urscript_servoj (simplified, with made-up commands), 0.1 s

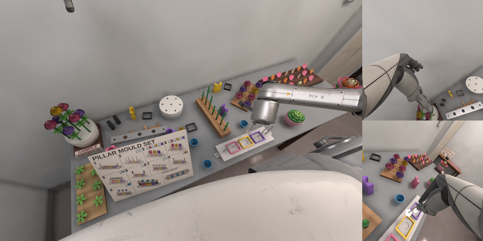R joints 3 82 -31 129 -151 93 -58, 362 -494 177, 4 -5 -100, 31 -95 6, 0, tips 17 40 134, 18 57 136, 7 47 76, -10 43 68. L joints 98 52 -59 111 76 -97 79, 636 78 643, 0 0 -100, -100 0 0, 104, tips 9 10 133, 25 -112 135, 6 -113 135, -11 -113 131. Torso joints 917. Base. Head -19 57. Camera 121 -25 781, 51 -17 -84, -32 -95 0
right: servoj([0.0547, 1.4356, -0.5480, 2.2433, -2.6269, 1.6275, -1.0089])
right: rq_move(255)
right: set_thumb([0.017, 0.040, 0.134])
right: set_index([0.018, 0.057, 0.136])
right: set_middle([0.007, 0.047, 0.076])
right: set_ring([-0.010, 0.043, 0.068])
left: servoj([1.7163, 0.9048, -1.0360, 1.9446, 1.3286, -1.6912, 1.3714])
left: rq_move(0)
left: set_thumb([0.009, 0.010, 0.133])
left: set_index([0.025, -0.112, 0.135])
left: set_middle([0.006, -0.113, 0.135])
left: set_ring([-0.011, -0.113, 0.131])
set_torso([0.917])
set_base([0.000, 0.000, 0.0000])
set_head([-0.3294, 0.9986])

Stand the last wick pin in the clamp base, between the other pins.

right: servoj([0.0190, 1.3909, -0.5855, 2.2816, -2.6823, 1.6917, -0.9380])
right: set_thumb([0.017, 0.044, 0.133])
right: set_index([0.018, 0.053, 0.134])
left: servoj([1.7162, 0.9038, -1.0368, 1.9432, 1.3274, -1.6908, 1.3708])
set_head([-0.3301, 0.9966])
